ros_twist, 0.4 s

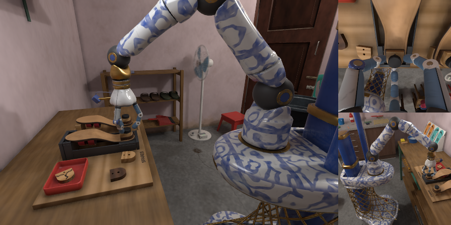R 550 -53 95, 0 0 -100, -23 -97 0, 45, tips 0 -31 146, 27 15 146, -26 15 146. Base. Camera 365 540 375, 3 -94 -35, -100 -3 -1

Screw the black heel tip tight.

twist: {linear: {x: 0.001, y: 0.001, z: -0.001}, angular: {x: -0.01, y: -0.01, z: 2.24}}
gripper: {position: 0.049}
thumb: {thumb_x: 0.000, thumb_y: 0.000, thumb_z: 0.000}
index: {index_x: 0.000, index_y: 0.000, index_z: 0.002}
middle: {middle_x: -0.003, middle_y: 0.002, middle_z: 0.002}
cmd_vel: {linear: {x: 0.000, y: 0.000}, angular: {z: 0.000}}
